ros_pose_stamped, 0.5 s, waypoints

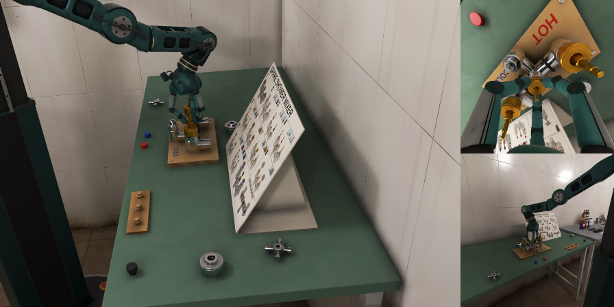R 209 455 939, 4 4 -100, 50 87 5, 24, tips 0 -21 152, 17 10 152, -18 10 152. Base. Camera 1145 -423 1544, -58 65 -50, 76 64 -5
pose: {position: {x: 0.2089, y: 0.4549, z: 0.9389}, orientation: {x: 0.258, y: 0.966, z: 0.022, w: 0.012}}
gripper: {position: 0.0241}
thumb: {thumb_x: 0.0000, thumb_y: -0.0213, thumb_z: 0.1520}
index: {index_x: 0.0165, index_y: 0.0095, index_z: 0.1519}
middle: {middle_x: -0.0179, middle_y: 0.0103, middle_z: 0.1517}
base: {forward: 0.0000, left: 0.0000, turn_left: 0.000}

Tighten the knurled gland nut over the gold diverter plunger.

pose: {position: {x: 0.2090, y: 0.4526, z: 0.9387}, orientation: {x: 0.745, y: 0.666, z: 0.016, w: 0.017}}
gripper: {position: 0.0095}
thumb: {thumb_x: 0.0000, thumb_y: -0.0022, thumb_z: 0.1428}
index: {index_x: -0.0055, index_y: -0.0040, index_z: 0.1379}
middle: {middle_x: 0.0043, middle_y: -0.0030, middle_z: 0.1383}
base: {forward: -0.0003, left: 0.0000, turn_left: 0.000}
